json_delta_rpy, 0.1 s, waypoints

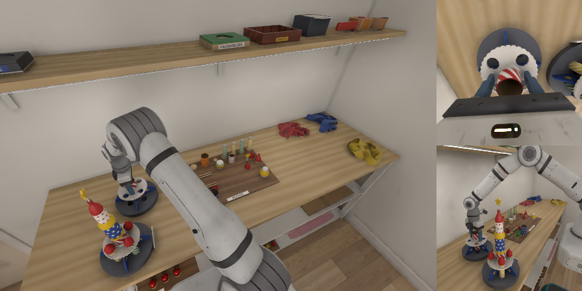R 633 264 886, 0 2 -100, -100 4 0, 65. Camera 0 115 1586, 68 -31 -66, -42 -91 0

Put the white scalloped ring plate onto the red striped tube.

{"arm": {"position": {"x": -0.2, "y": -0.2, "z": 0.5}, "rotation": {"roll": -0.3, "pitch": -0.1, "yaw": -0.5}, "grip": 0.60}}
